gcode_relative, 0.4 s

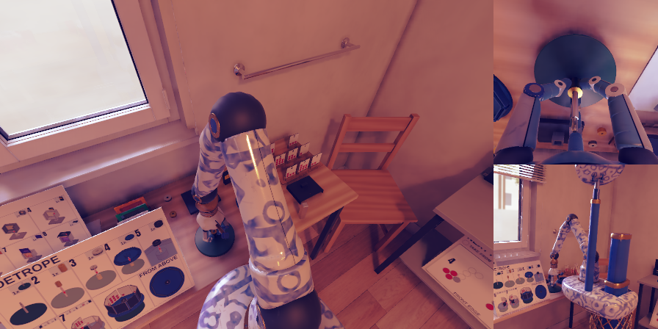R 420 22 773, 0 0 -100, 36 93 0, 15, tips 0 -16 146, 14 7 145, -13 7 145. Base. Head -29 46. Camera 10 112 1549, 61 -34 -72, -49 -87 0

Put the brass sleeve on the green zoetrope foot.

G91 G1 X-0.3 Y-4.3 Z-0.7 A0.0 B0.0 C0.0 S0.2
M100 (thumb) 0.0 1.1 -1.8
